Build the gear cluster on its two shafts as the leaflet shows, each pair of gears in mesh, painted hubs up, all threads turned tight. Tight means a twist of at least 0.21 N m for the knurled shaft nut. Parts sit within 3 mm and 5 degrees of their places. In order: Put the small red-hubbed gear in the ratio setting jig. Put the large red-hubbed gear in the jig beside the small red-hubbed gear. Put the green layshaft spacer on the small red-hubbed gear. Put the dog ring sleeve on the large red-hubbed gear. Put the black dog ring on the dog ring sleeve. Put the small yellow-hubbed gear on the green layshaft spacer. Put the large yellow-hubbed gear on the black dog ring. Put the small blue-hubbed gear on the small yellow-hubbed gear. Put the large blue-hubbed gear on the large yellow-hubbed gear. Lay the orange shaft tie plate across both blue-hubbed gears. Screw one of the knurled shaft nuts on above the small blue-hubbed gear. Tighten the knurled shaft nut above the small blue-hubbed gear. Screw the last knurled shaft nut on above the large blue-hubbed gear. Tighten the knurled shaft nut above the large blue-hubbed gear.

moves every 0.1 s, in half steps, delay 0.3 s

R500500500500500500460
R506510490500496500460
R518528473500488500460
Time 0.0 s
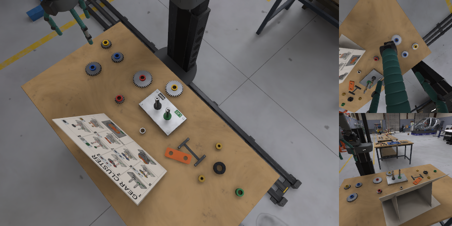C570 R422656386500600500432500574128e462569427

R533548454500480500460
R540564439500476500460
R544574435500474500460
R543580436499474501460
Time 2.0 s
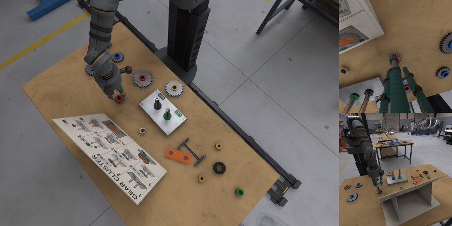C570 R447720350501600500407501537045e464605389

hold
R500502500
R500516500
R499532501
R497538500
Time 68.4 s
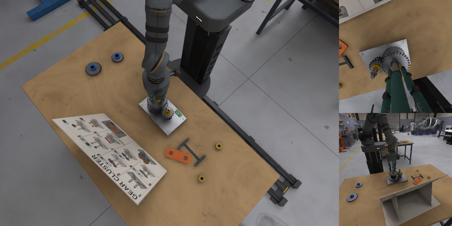C570 R495709340500600500406500534032e500586373

R501512501
R501506501
hold
hold
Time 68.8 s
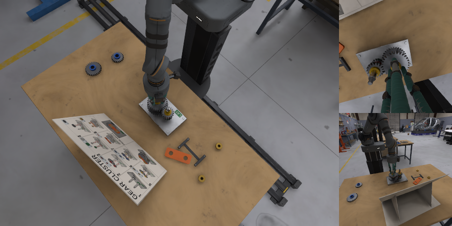C570 R495713340500600500406500534032e500589371

R501500501500502500510
hold
R500500500500500500500
R500500500
hold
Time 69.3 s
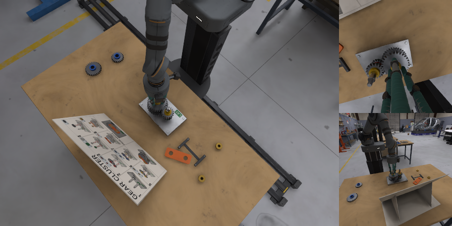C570 R495713340500600500406500535035e500589370

hold
R500476500
R499450501
R493426507
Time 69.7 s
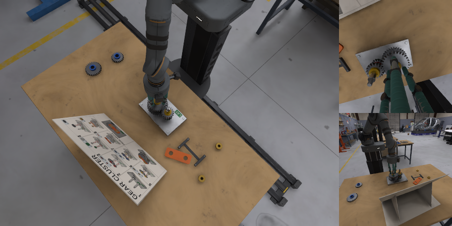C570 R495713340500600500406500535042e500589370

R486418519500498500504
R467438543500496500500
R449468567501494499500
R438488579501492499500
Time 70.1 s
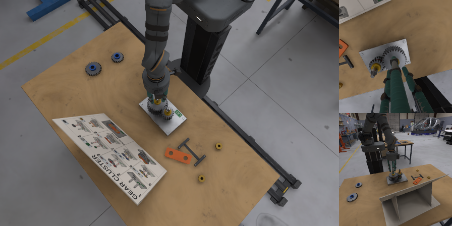C570 R494701341500600499406500535042e500579379

R436500582503492500500
R437504580501492501500
R438506579501492501500
R438508582503494500500
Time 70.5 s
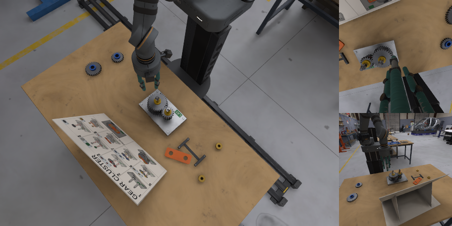C570 R483694355500600499405501530046e492574392

R437510580501494499500
R438512579500494500500
R438516579501492501500
R440520580501492501500
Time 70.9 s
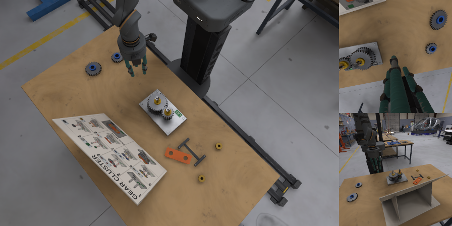C570 R469696373500600500403500524046e483572403

R441524579500494500500
R440532577500494500500
R441538573501494501500
R446546567501496501500
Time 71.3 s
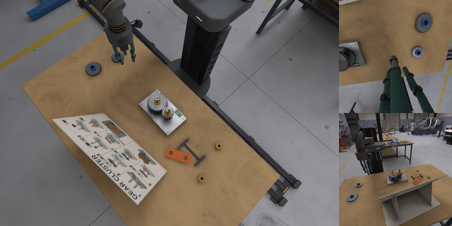C570 R456700391500600499402500519046e472574414

R453552560
R466554545501498501500
R478550531
R485538516
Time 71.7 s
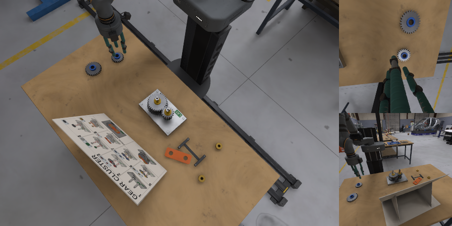C570 R443709406501600500401501515046e459582421

R492524509499500501500
R496510504
R499502501
hold
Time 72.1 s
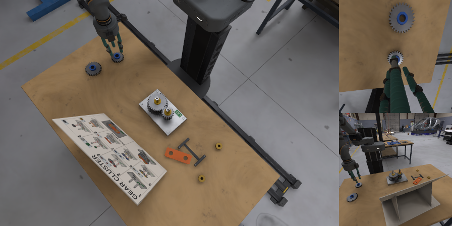C570 R439719413501600500401501514046e452589422

hold
hold
hold
R501516499
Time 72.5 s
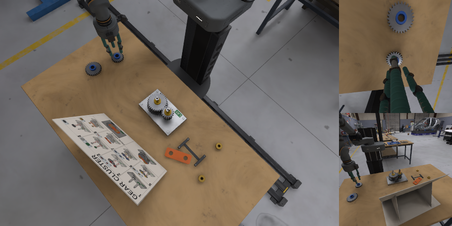C570 R438720413500600500401500514046e452589422

R500532497
R498538496
R499536499
R500530500
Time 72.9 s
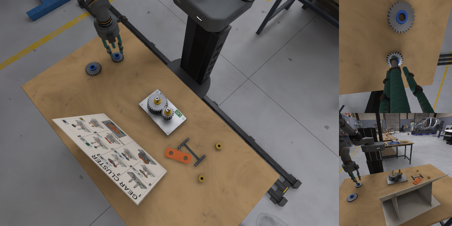C570 R438723413500600500401500514046e450592421

R500522500500500500478
R500512500
hold
R500500500
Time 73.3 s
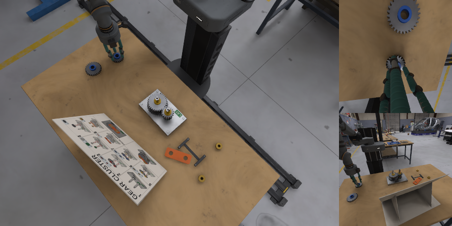C570 R438730413500600500401500514046e447598419

hold
hold
hold
hold
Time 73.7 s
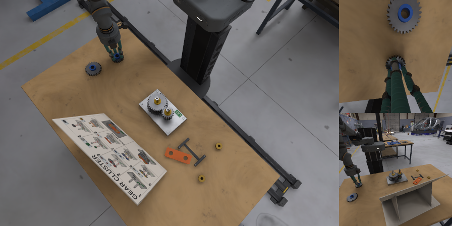C570 R438731412500600500401500514033e447599419

R500476500e519480517
R501448499
R507420493
R516406482
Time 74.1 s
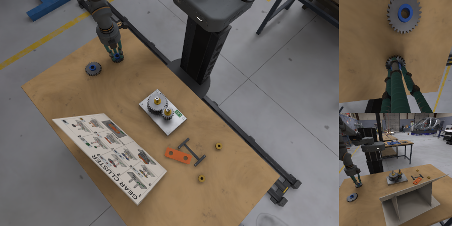C570 R438729412500600500401500514033e448597420

R529408464500498500500
R541418451500496500500
R549434439
R557446430501496499500
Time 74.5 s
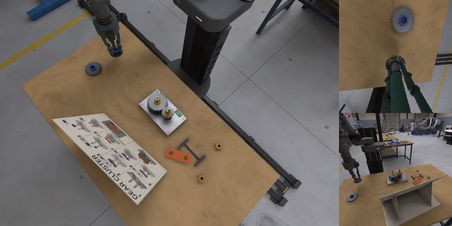C570 R442710408500600499401500514033e460582423

R561458425501494499500
R562466421500494500500
R563474420500494500500
R565478421500494500500
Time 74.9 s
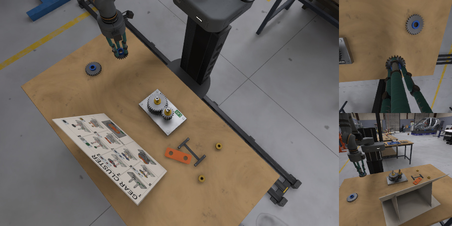C570 R454698394500600500401500510033e473573417

R566482420499494499500
R566486417499494499500
R564490418500494500500
R564492418500494500500
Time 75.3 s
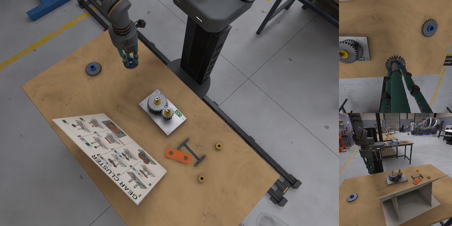C570 R468693376500600500400500506033e484571407

R566494420497492500500
R566496420497492500500
R566498420499494499500
R566498420499494499500
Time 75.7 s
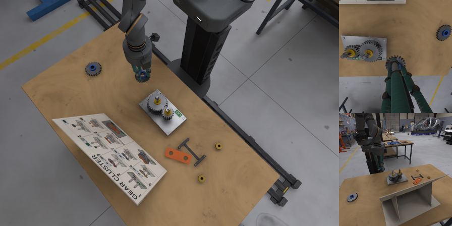C570 R482691358500600501400500501033e493573395

R564498418497494500500
R560498423499494501500
R553500434500494500500
R542502446
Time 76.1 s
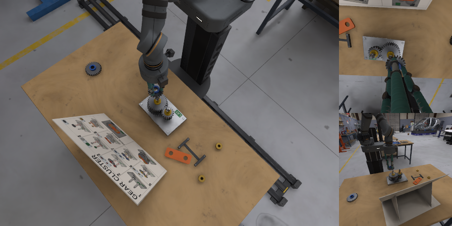C570 R497691340500600500400500496033e502577382

R525508466497498500500
R515510484497498500500
R505506494
R501500499
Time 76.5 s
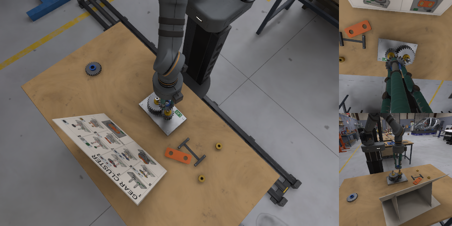C570 R506692328500600501400500493033e509582374

hold
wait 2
R500514500
R500526497
R500528497
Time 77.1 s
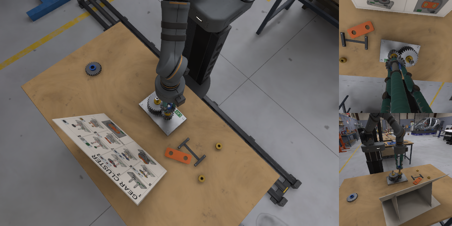C570 R507693327500600500400500492033e509582373

R501522499
R501520501
R500520500
R500526500
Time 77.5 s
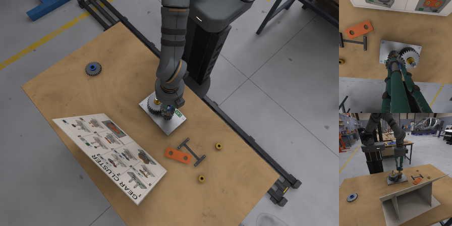C570 R507699326500600500400500492033e509586370

R500530500
R500524500
R500514500
R500506500
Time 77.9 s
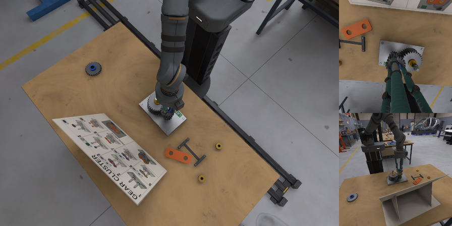C570 R507705326500600500400500493033e509589367

hold
hold
R500502500500500500510
R500502500500500500508
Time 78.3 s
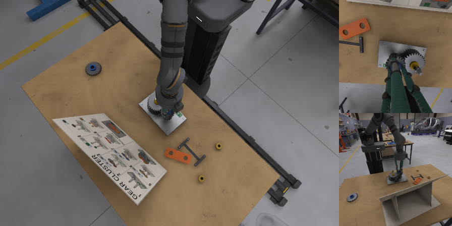C570 R507708326500600500400500492033e509590366

hold
hold
hold
hold
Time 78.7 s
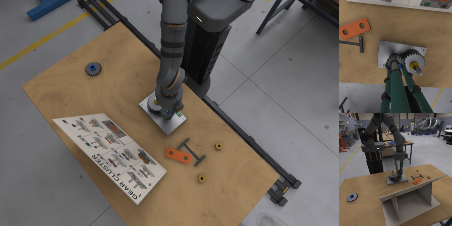C570 R507708326500600500400500493041e509591366

R499474501
R493446505500500500504
R471436520500502500500
R447444539500504500500
R425466551500504500500
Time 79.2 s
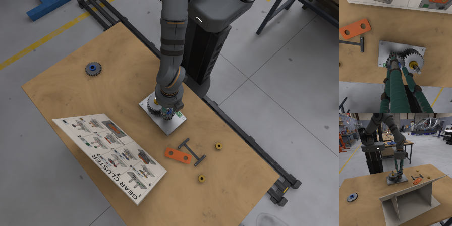C570 R506702327500600500400500492041e508587369

R413490559501504499500
R409500561503506500500
R409502561501506501500
R410502562500506500500
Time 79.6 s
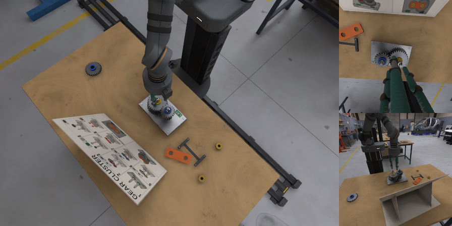C570 R492694337500600499400500495045e499580380

R412502563500506500500
R410504562501506501500
R410508562501506501500
R410508559501506501500
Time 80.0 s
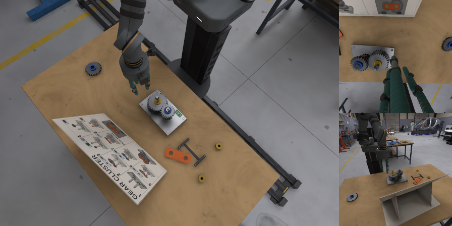C570 R472695351500600499400500500045e487578390

R410510559500504500500
R410512562500504500500
R410516562501506501500
R412518561501506501500
